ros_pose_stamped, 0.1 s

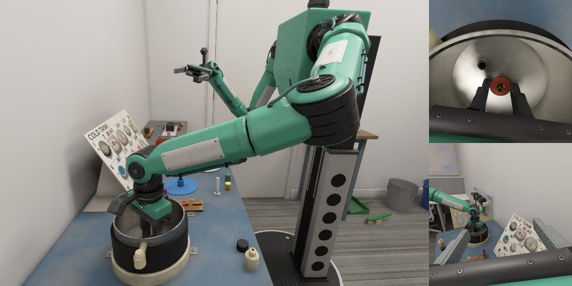R 535 -56 432, 44 89 -8, 88 -42 21, 110. L 591 466 48, 0 -1 -100, 74 -67 1, 36. Base. Camera 466 941 471, -5 -95 -32, -100 4 4
right_pose: {position: {x: 0.5350, y: -0.0556, z: 0.4317}, orientation: {x: -0.581, y: -0.451, z: -0.610, w: 0.295}}
right_gripper: {position: 0.1100}
left_pose: {position: {x: 0.5910, y: 0.4657, z: 0.0482}, orientation: {x: 0.913, y: 0.407, z: 0.000, w: 0.004}}
left_gripper: {position: 0.0359}
base: {forward: 0.0000, left: 0.0000, turn_left: 0.000}

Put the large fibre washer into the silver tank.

right_pose: {position: {x: 0.5353, y: -0.0552, z: 0.4316}, orientation: {x: -0.581, y: -0.451, z: -0.610, w: 0.295}}
left_pose: {position: {x: 0.5907, y: 0.4659, z: 0.0483}, orientation: {x: 0.913, y: 0.408, z: 0.000, w: 0.005}}
left_gripper: {position: 0.0459}
base: {forward: 0.0001, left: 0.0000, turn_left: 0.000}
